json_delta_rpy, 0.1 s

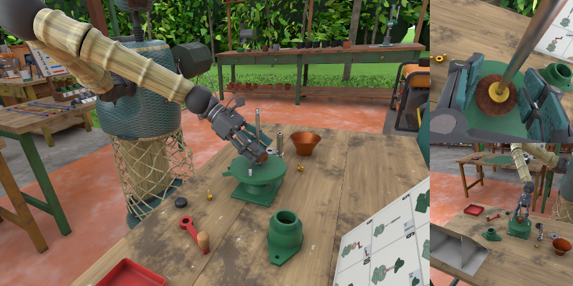R 864 -193 140, 80 18 -57, 22 -98 -1, 57. Base. Camera 1207 -730 453, -63 66 -41, 74 66 -8

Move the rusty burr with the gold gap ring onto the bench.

{"arm": {"position": {"x": -0.4, "y": 0.2, "z": 20.8}, "grip": 0.42}}
